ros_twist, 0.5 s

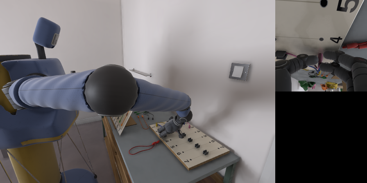R 804 -167 35, -14 57 -81, -97 -25 0, 6, tips 0 -18 159, 15 14 160, -15 7 155. Base. Camera 519 -889 566, 13 95 -29, 99 -14 -1

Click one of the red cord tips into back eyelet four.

twist: {linear: {x: 0.030, y: 0.007, z: 0.077}, angular: {x: -0.17, y: -0.05, z: 0.09}}
gripper: {position: 0.025}
thumb: {thumb_x: 0.000, thumb_y: -0.004, thumb_z: 0.001}
index: {index_x: 0.000, index_y: 0.003, index_z: 0.000}
middle: {middle_x: 0.000, middle_y: 0.007, middle_z: 0.001}
cmd_vel: {linear: {x: 0.000, y: 0.000}, angular: {z: 0.000}}
